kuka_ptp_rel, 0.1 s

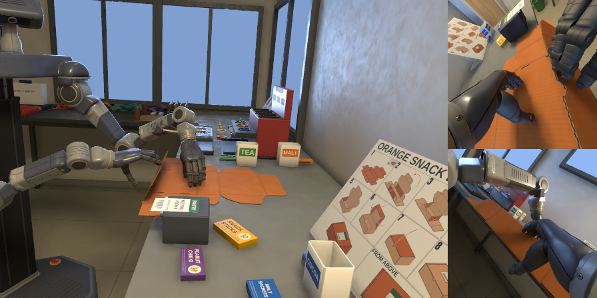R joints -21 15 -6 99 43 -49 -39, 478 123 821, 35 53 -77, 40 66 63, 89, tips 15 -5 124, 21 98 126, 3 100 125, -12 102 121, -28 99 105. L joints 21 49 -19 71 41 -89 -43, 610 199 797, 3 3 -100, -68 74 0, 77, tips 15 -2 125, 21 -94 125, 4 -94 125, -12 -95 122, -28 -96 106. Torso joints 440. Base. Camera 1125 -781 1204, -35 90 -25, 92 38 6

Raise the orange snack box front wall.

R: PTP_REL {A1 0.58, A2 -2.35, A3 0.08, A4 1.26, A5 3.14, A6 0.96, A7 -3.32}
R: GRIP(88.5)
R: SET_middle({middle_x 1.3, middle_y -1.4, middle_z 0.1})
L: GRIP(82.6)
